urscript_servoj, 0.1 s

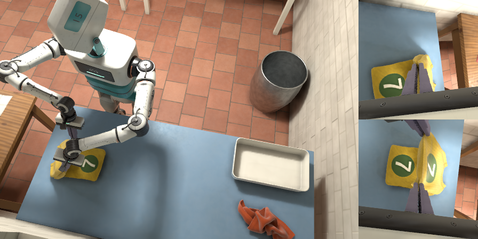R joints 110 18 -107 111 84 -75 84, 453 -34 190, 34 -1 -94, 16 -98 7, 3. L joints 95 20 -98 76 -85 56 68, 612 -3 189, 30 -39 -87, 14 -88 45, 6. Torso joints 387. Base. Camera 718 653 1536, -38 -13 -91, -34 94 1
servoj([1.9263, 0.3155, -1.8672, 1.9347, 1.4680, -1.3084, 1.4592]) # right
rq_move(248) # right
servoj([1.6609, 0.3570, -1.7044, 1.3252, -1.4901, 0.9781, 1.1818]) # left
rq_move(242) # left
set_torso([0.387])
set_base([0.000, 0.000, 0.0000])

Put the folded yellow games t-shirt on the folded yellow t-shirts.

servoj([1.8994, 0.2538, -1.8761, 1.9067, 1.4425, -1.3078, 1.4985]) # right
rq_move(255) # right
servoj([1.6301, 0.4073, -1.7005, 1.3494, -1.4810, 0.9593, 1.1406]) # left
rq_move(241) # left
set_base([0.000, 0.000, 0.0004])
